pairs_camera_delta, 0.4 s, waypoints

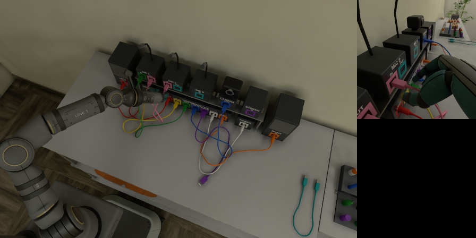R -64 -103 983, 27 -30 92, 93 34 -17, 15, tips 13 20 104, 13 59 105, 5 37 62. Base. Camera 1000, -1 -42 -91

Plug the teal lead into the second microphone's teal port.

position x=-21 y=+30 z=-54 rotation rx=-0.1 ry=+0.0 rz=+0.0 grip=+4 thumb thumb_x=+0 thumb_y=-3 thumb_z=+0 index index_x=+0 index_y=+3 index_z=+0 middle middle_x=+0 middle_y=+0 middle_z=-1 | base forward=+0 left=+0 turn_left=+0.0
